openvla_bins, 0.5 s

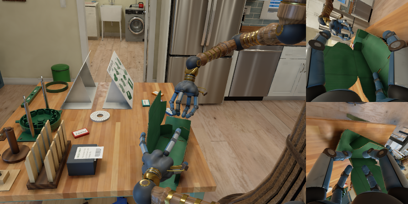R 151 62 1205, -24 97 -7, -47 -18 -87, 53, tips 0 -36 179, 36 0 179, 0 36 178, -36 0 179. L 48 208 973, 25 -29 92, 82 57 -5, 195, tips 0 109 179, 110 0 179, 0 -111 179, -102 0 181. Base. Camera 748, 5 -88 -48

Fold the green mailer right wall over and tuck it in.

132 118 153 90 182 116 70 128 128 128 128 128 128 128 128 128 128 128 128 128 128 128 128 128 128 255 128 128 128 128 128 128 128 129 128 128 129 128 128 128 128
